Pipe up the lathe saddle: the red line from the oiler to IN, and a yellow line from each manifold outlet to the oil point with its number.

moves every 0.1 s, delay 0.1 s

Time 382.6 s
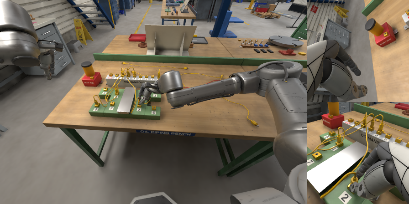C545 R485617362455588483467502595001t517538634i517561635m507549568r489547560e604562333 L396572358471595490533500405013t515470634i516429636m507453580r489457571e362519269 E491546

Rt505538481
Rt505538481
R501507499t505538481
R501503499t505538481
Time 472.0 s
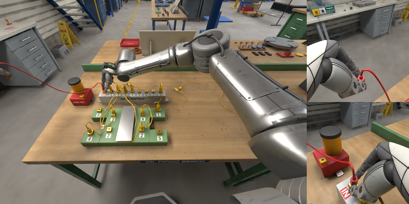C546 R434611382462587468440503580009t516533634i517567636m507549568r489546562e549543343 L367563344513586550597500475002t516462635i517437636m507451568r489453560e353523228 E491546

R514476505500501499500i500501500m499499507r500499506 Lt502481494
R521473505501502498500m499500506r500499505 Lt502481494
R529472503502502497500t500501500r500499503 Lt502481494
R538473502502503496500 Lt502481493
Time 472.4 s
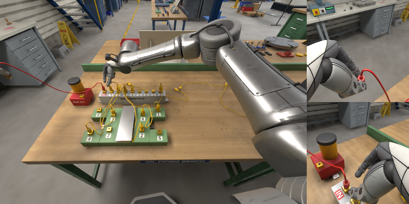C546 R440602385463588470441503581013t515530634i516572635m507547577r489544570e553536343 L367563344513586550597500475002t516462635i517438636m507451568r489453560e353523228 E491546

R544475499502505495500m500500501e531472494 Lt502481493
R547476497502505494500m500500501e532472492 Lt502481493
R548476497502505493500e532474490 Lt502481493
R548477497502505493500e531475488 Lt502481493
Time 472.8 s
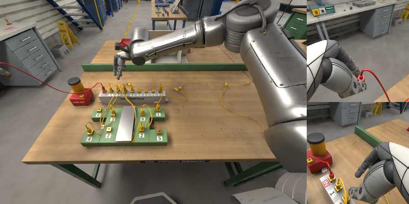C546 R457591385467591475447504585012t515531634i516572635m507547580r489543571e568524340 L367563344513586550597500475002t516462635i517437636m507451568r489453560e353523228 E491546

R548477497502505493500e530476486 L502500500t502481493
R549479497502506492500e529478485 L504503502t502481494
R550483497502506491500e527480484 L508507505t502481494
R551487498503507490500e526483484 L512513509t502481493
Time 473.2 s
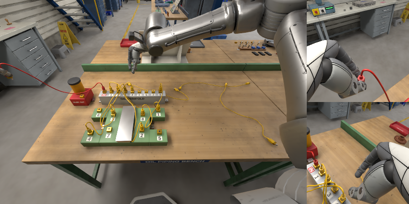C546 R478582385475595481455506589012t515531634i516571635m507547580r489543571e582513334 L368564344513586550597500475002t516462635i517437636m507451568r489453560e353523229 E491546

R552491498503507490500e525485484 L516518513t502481493
R552493498503507489500 L519522517t502481493
R553495498503508488500 L521524518t502481493
R553496498503508488500 L521525518t502481493
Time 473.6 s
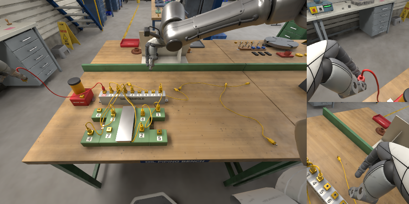C546 R501578385487598488466507594012t515531634i516571635m507547580r489543571e595506326 L373572350513586550597500475002t516462635i517437636m507451568r489453560e352526238 E491546

R553497498503508488500e519492484 L521524517t502481494
R553496498503508489500e518492484 L521524517t502481494
R553496498503508488500e518494485 L521524518t502481494
R554496498503508488500e518496485 L521524518t502481493
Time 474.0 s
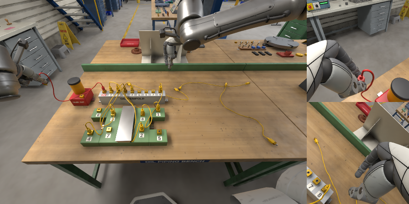C546 R524577385502600494478506597012t515531634i516571635m507547580r489543571e605503318 L382583358513586550597500475002t516462635i517438636m507451568r489453560e353532251 E491546

R553497498503508488500e517498486 L521525518t502481493
R553496498503508488500e516499486 L521524518t502481493
R551497499503508489500e515500487 L520523517t502481493e510515530
R546497499503507490500 L518522515t502481493
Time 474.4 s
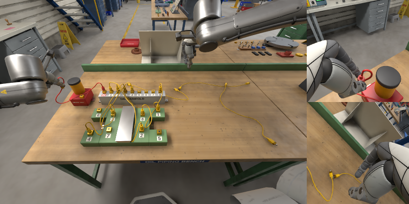C546 R547575384518598498491504600012t515531634i516571635m507547580r489543571e614502311 L391594367513586550597500475002t516462635i517437636m507451568r489453560e355540265 E491546

R539497499503506491500 L515517512t502481493
R527498499502504493500 L510512507t502481494
R515498498501503496500 L506506504t502481493
R506499498 Lt502481493
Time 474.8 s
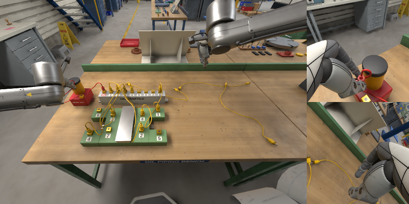C546 R564574384529596499500501600012t515531634i516571635m507547580r489543571e619503306 L397602372513586550597500475002t516462635i517437636m507451568r489453560e359545273 E491546

Lt502481493
R500499499500500499500 Lt502481493
R500499499 L500499499t502481493
Lt502481493
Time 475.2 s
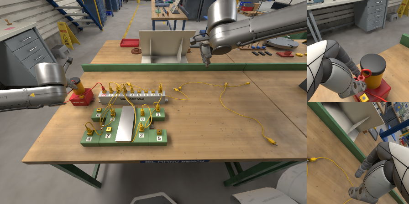C546 R565574384531595499502500600012t515531634i516571635m507547580r489543571e620503306 L398603373513586550597500475002t516462635i517437636m507451568r489453560e359546274 E491546

Lt502481493
Lt502481493
R499500499 L499499499t502481493
Lt502481493
Lt502481493
Lt502481493
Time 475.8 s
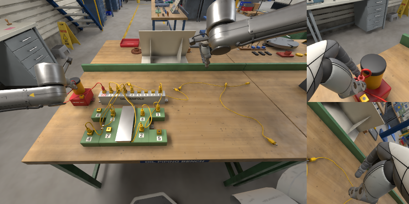C546 R565574384531595499502500600012t515531634i516571635m507547580r489543571e619503306 L397603373513586550597500475002t516462634i517437636m507451568r489453560e359546274 E491546

Lt502481493
Lt502481494
L504503498501500502500t502481494
L509509496502500503500t502481493
L512512496503500504500t502481493
L512511497503500504500t502481493
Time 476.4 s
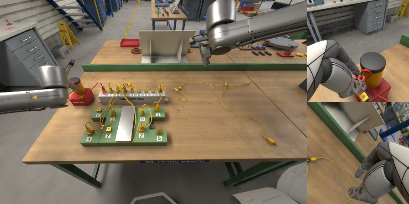C546 R565574384531595499502500600012t515531634i516571635m507547580r489543571e619503306 L399605372511585551597503475002t516462635i517438636m507451568r489453560e360547276 E491546

L508509498t502481493
L503507498501500501500t502481493
L500506498t502481493
L500505499t502481493
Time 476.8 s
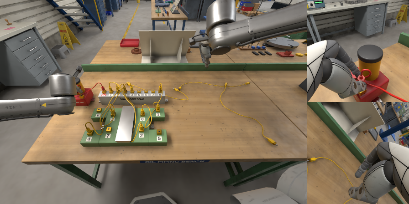C546 R565574384531595499502500600012t515531634i516571635m507547580r489543571e619503306 L402609372508584553597507475002t516462635i517437636m507451568r489453560e361552278 E491546

L500504499t502481493e501500503
L500504499t502481493
Lt502479493i503520492
R500499499 Lt503476491i505524490
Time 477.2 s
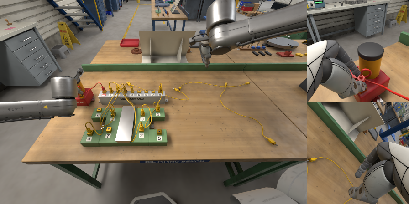C546 R565574384531595499502500600012t515531634i516571635m507547580r489543571e619503306 L402611372508584554597507475002t516462634i517438636m507451568r489453560e361552279 E491546

Lt503472489i505527488
Lt504468486i506531485
Lt504463482i507535481
L500504499t505462481i507537480
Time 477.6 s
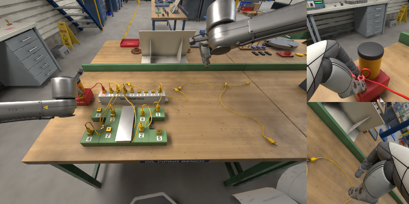C546 R565574384531595499502500600012t515531634i516571635m507547580r489543571e619503306 L402611372508584554597507475001t517462634i517438636m507451568r489453560e361552279 E491546

L500507499t505462481
L500509499t505463482
L500511500t505463482
L499512500t505463482
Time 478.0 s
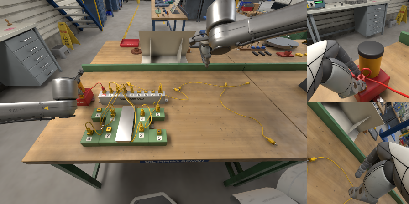C545 R565574385531595499502500600012t515531634i516571635m507547580r489543571e619503307 L402612372508584554597508475000t517461634i518438636m507451568r489453560e361553279 E491546

L499514500t505463482
L499514500t505463482
Lt505463482
Lt505463482
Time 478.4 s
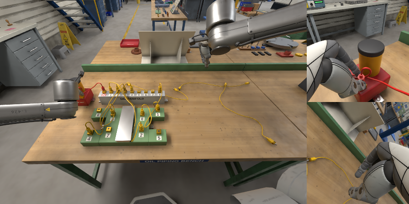C545 R565574385531595499501500600012t515531634i516571635m507547580r489543571e619503307 L401613373507583555597508475000t517460634i518437636m507451568r489453560e361554280 E491546

Lt505463482
Lt505463481
L500506499t505463481i507538479
L500503499t505463482
L500501499t504464482
L500500499t504464482
